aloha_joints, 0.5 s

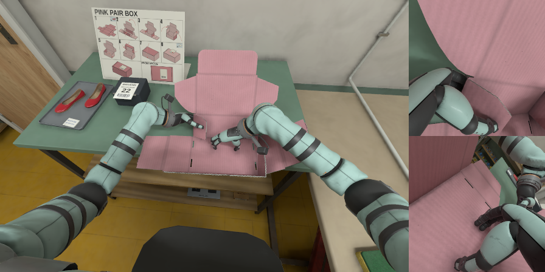R joints 43 29 -43 93 90 -80 -17, 453 -32 865, 7 0 -100, 4 100 1, 61, tips 12 4 104, 17 77 105, 4 77 105. L joints 31 19 -13 81 89 -77 82, 526 63 897, -20 -95 -24, -79 1 62, 40, tips 12 -7 104, 18 -62 105, 3 -56 105. Torso joints 289. Base. Head 6 50. Camera 108 9 1407, 58 6 -81, 10 -100 -1
[0.533, 0.333, -0.235, 1.420, 1.558, -1.339, 1.434, 0.50, 0.012, -0.007, 0.104, 0.018, -0.062, 0.105, 0.003, -0.056, 0.105, 0.755, 0.508, -0.744, 1.619, 1.568, -1.392, -0.297, 0.75, 0.012, 0.004, 0.104, 0.017, 0.077, 0.105, 0.004, 0.077, 0.105, 0.289, 0.000, 0.000, 0.000, 0.099, 0.866]

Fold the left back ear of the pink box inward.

[0.543, 0.327, -0.234, 1.396, 1.558, -1.334, 1.420, 0.00, 0.013, -0.030, 0.102, 0.017, -0.039, 0.100, 0.003, -0.046, 0.103, 0.747, 0.503, -0.748, 1.603, 1.560, -1.386, -0.312, 0.77, 0.013, 0.003, 0.104, 0.018, 0.077, 0.106, 0.004, 0.077, 0.105, 0.288, 0.000, 0.000, 0.000, 0.098, 0.866]
